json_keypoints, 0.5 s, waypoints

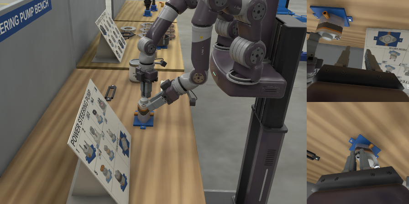R 445 72 104, 1 0 -100, -72 70 0, 15. L 413 247 148, 75 -13 -65, 17 99 0, 45. Base. Camera 394 1339 729, 1 -89 -46, -100 -3 2
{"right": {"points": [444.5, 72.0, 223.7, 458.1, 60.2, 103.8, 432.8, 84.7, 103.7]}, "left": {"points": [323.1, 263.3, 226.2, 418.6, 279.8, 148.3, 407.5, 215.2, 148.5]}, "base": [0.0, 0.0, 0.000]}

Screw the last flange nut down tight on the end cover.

{"right": {"points": [444.8, 71.7, 223.7, 459.1, 51.9, 103.6, 431.8, 94.2, 103.9]}, "left": {"points": [323.7, 262.5, 226.3, 419.2, 279.0, 148.3, 408.1, 214.5, 148.4]}}
